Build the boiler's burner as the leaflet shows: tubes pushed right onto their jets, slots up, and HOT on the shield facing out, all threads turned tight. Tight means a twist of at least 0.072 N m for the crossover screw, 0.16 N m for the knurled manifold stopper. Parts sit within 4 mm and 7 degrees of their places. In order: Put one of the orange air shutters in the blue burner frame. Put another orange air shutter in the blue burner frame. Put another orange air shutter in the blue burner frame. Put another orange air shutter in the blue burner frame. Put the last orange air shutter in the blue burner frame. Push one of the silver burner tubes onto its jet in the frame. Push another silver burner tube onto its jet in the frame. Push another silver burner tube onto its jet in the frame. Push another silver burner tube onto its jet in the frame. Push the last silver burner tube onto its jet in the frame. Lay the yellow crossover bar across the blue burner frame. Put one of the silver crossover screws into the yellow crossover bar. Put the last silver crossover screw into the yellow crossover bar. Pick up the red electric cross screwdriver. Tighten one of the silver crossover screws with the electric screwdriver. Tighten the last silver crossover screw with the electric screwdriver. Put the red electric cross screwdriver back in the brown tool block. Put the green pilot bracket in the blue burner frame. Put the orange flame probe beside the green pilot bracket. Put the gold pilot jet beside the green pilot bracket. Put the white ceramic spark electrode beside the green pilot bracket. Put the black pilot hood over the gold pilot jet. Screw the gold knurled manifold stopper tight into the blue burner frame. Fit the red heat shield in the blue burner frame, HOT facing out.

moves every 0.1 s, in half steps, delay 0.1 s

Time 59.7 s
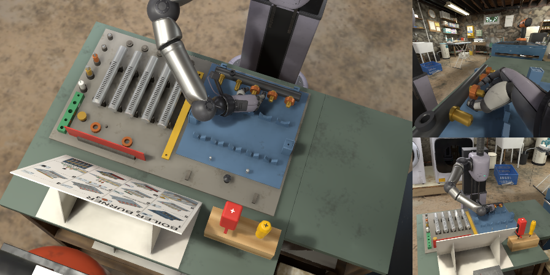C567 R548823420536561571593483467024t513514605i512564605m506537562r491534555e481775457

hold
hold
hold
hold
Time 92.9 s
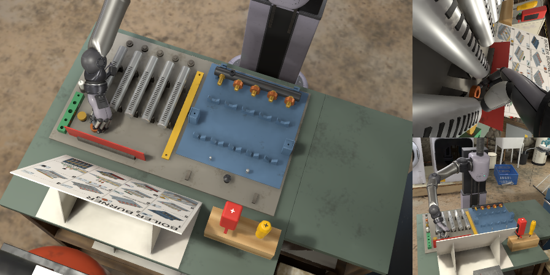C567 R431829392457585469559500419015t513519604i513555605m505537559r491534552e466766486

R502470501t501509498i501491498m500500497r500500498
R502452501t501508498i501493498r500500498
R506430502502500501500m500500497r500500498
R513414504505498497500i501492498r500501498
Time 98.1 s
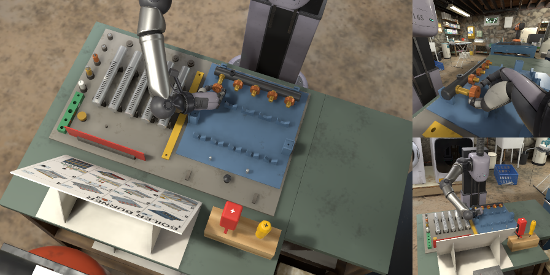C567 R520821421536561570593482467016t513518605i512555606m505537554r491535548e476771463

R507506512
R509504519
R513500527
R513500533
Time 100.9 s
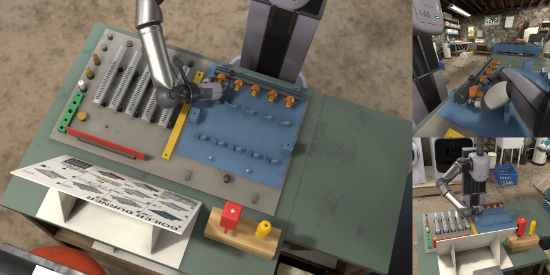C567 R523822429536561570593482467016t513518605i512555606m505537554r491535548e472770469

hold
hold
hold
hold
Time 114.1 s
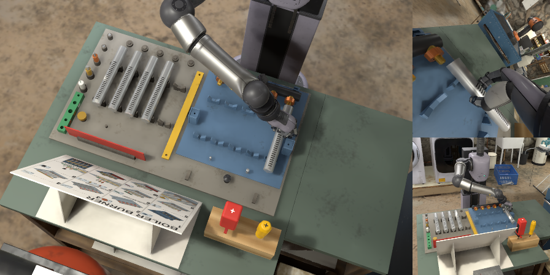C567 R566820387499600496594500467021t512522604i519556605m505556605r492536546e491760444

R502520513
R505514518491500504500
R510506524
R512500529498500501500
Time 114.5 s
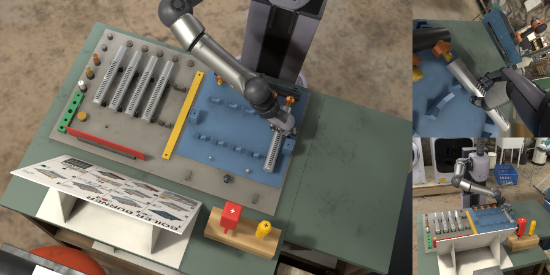C567 R566823389497599491595500467021t512522604i519556605m505556605r492537546e490759445

R511498528
R510498524
R506498514
hold
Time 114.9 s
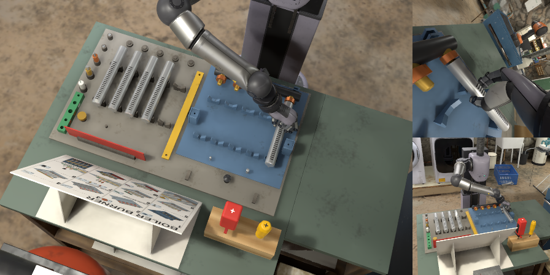C567 R567823393496599490595500467021t512522604i519556605m505556605r492537546e489758445

hold
hold
R501500502t502523492i499487496m500488495
Rt501511497i500494499m500494498
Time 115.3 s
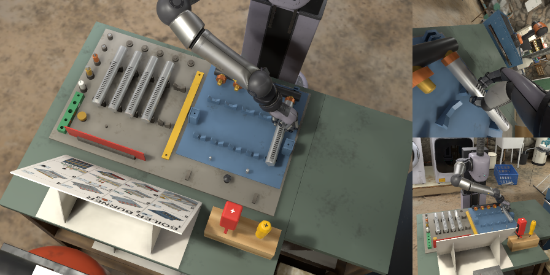C567 R567823393496599490595500467022t512522604i520556605m505556605r492537546e489758445

Rt500499500i500501500m500501500
Rt500498500i499502500m500502500
Rt500498500i499503500m500503500
Rt500497500i500504500m500504500
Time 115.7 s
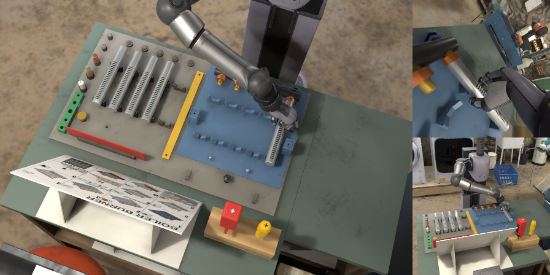C567 R567823393496599490595500467026t512520604i519558605m505559605r492537546e489758445

Rt500494500i500507500m500506500r500499503
Rt500495500i501505500m500504500r500499504
Rr500499504
Rr500499505
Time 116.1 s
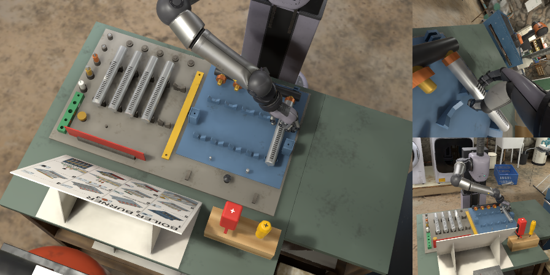C567 R567823393496599490595500467037t512515604i520564605m505564605r492535550e489758445

Rr500499504
Rr500499504
hold
hold
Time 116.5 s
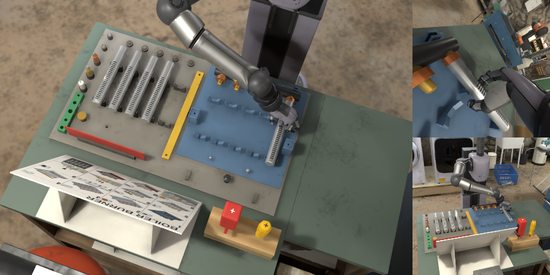C567 R567823393496599490595500467037t512514604i520564605m505564605r492534555e489758445

hold
R502490501
R502480501
R499462502
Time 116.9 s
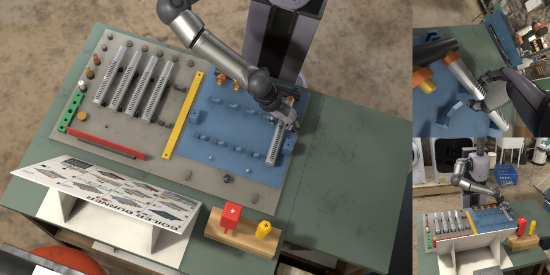C567 R567822393496599490595500468037t512514604i520564605m505564605r492534555e489757445

R493446504e489480509
R472436509502500501500e472476525
R448436514502500499500e460480538
R414452525e438488563
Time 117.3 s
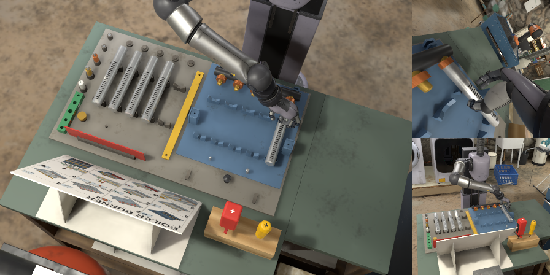C567 R564813394496600491595500467037t512514604i520564605m505564605r492534555e486754448

R382466532502500499500e425500584
R357484541504500499500
R343492544507500498500
R337498546
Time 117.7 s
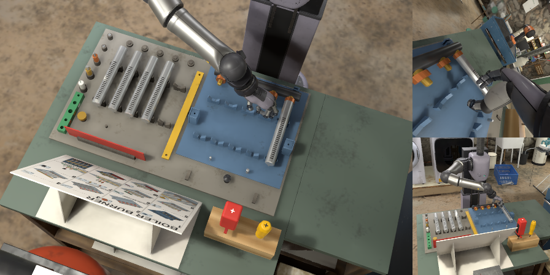C567 R543809400497600493595500467038t512514604i520564605m505564605r492534555e474754463

R335498545507500498500e445514615
R335500545e457516610
R335500545506500500500e468514601
R335500545506500500500e477510591
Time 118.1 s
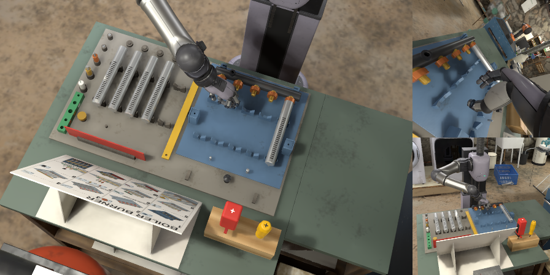C567 R517809407499600495595500467038t512514604i520564605m505564605r492534555e466756481

R335498543
R340502543505502497500
R346506541504502499500
R368514537504500499500
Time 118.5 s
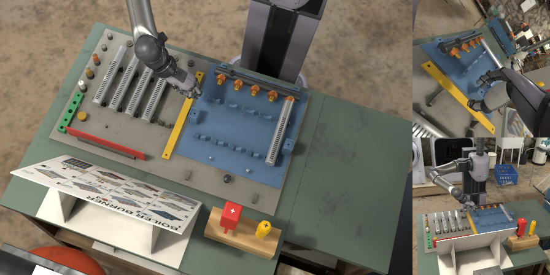C567 R491809414500600498594499467038t512514604i520564605m505564605r492534555e464757493

R396522528504500499500
R434526520
R463524512
R484516506
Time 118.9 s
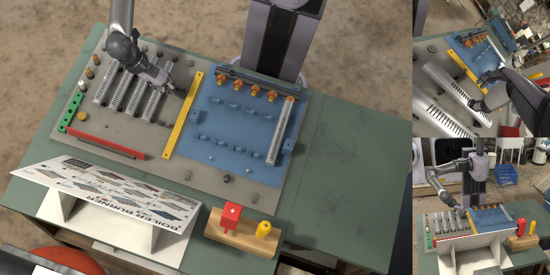C567 R477813418501600500594499467038t512514604i520564605m505564605r492534555e464757495

hold
hold
hold
hold
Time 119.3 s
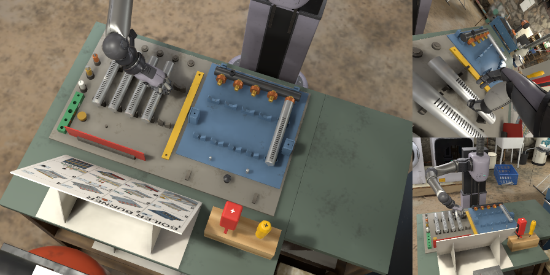C567 R476814418501600500594499467038t512514604i520564605m505564605r492534555e464758495

hold
hold
R502506499
R502514499
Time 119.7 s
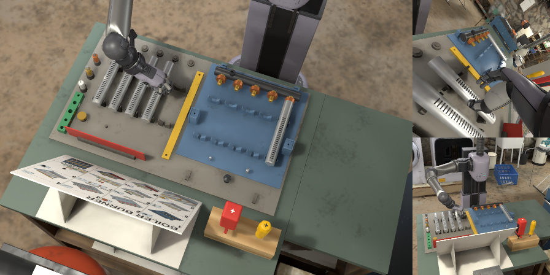C567 R476815418500600500594499467038t512514604i520564605m505564605r492534555e464758495

R502530501
R502540501
R502540501
R502530501
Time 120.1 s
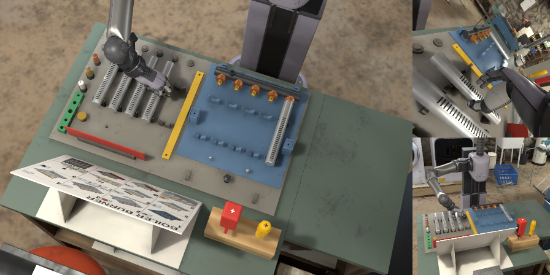C567 R476820418501600500594499467038t512514604i520564605m505564605r492534555e464759494

R502518501
hold
hold
hold
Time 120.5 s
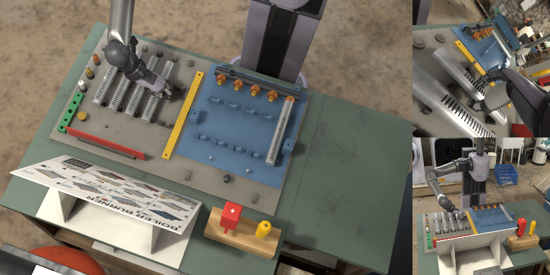C567 R476822418501600500594499467038t512514604i520564605m505564605r492534555e464759493

hold
hold
hold
Rt501505500i500495500m500495500
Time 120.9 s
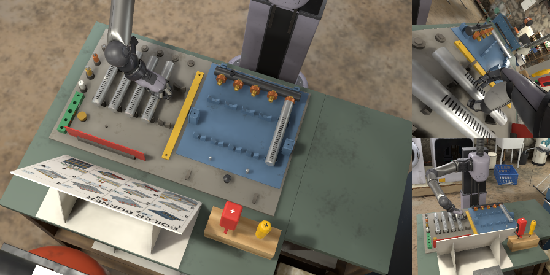C567 R476823418500600500594499467038t512514604i520564605m505564605r492534555e464759493

hold
Ri500495500m500495500
Rt500504500i500495500m500495500
Ri500495500m500495500
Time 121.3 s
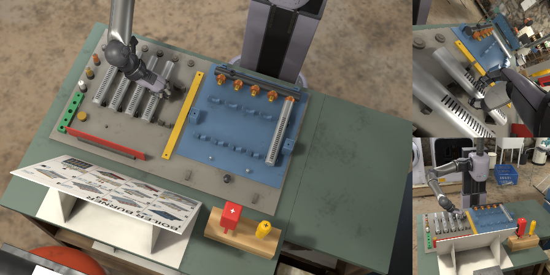C567 R476822418500600500594499467027t513519604i520558605m505558605r492534555e464759493

Rt500503500i500494500m500495500
Ri500498499m500498499
Rt501512497i499495498m500495497r500500498
Rt502520494i498491497m500491496
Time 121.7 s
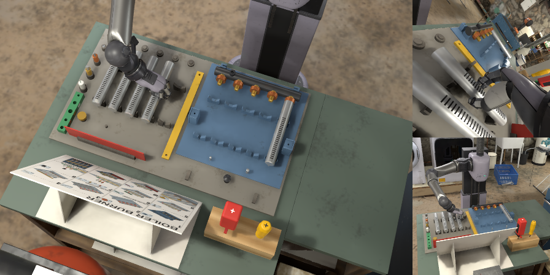C567 R476822418500600500594499467024t513520604i520556605m505556605r492534555e464759493

Rt502522493i498490497m500490496r500500497
R502496501t502522493i499489497m499489496
R502490501i499488497r500500498
R502480501r500500498
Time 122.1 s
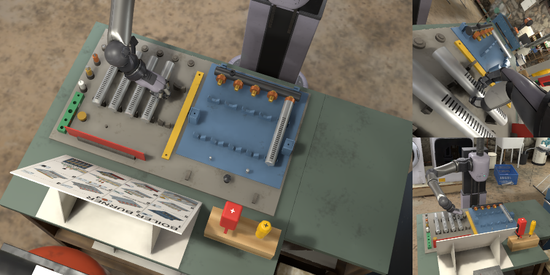C567 R476822418501600500594499467022t513521604i520555605m505555605r492534552e464759493

R502464499r500500498
R507450498
R519438493r500500498
R540436485
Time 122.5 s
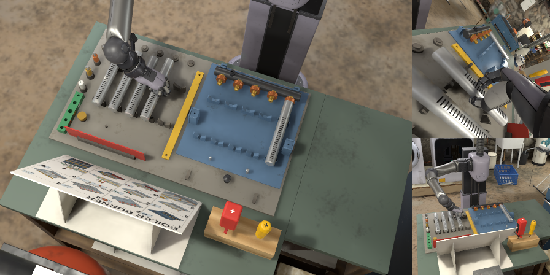C567 R476816418500600500594499467022t513521604i520555605m505555605r492534550e464758494

R569442472e500492485
R598456458r500501498e503494470
R626472445e505496447
R645486438e510496430
